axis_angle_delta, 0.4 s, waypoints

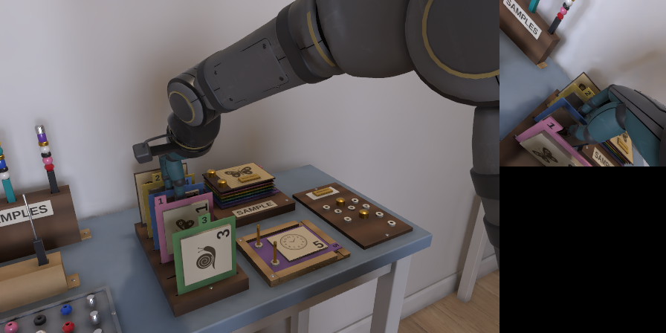R 565 74 113, 3 0 -100, 100 -9 3, 7, tips 13 28 104, 18 48 106, 3 49 105. Base. Camera 48 268 399, 77 -50 -40, -55 -84 -2

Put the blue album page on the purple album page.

position: 0.0 0.0 0.0; gripper: 0.0; thumb: 0.1 1.2 -0.3; index: -0.1 -1.0 -0.3; middle: 0.1 -0.5 -0.1
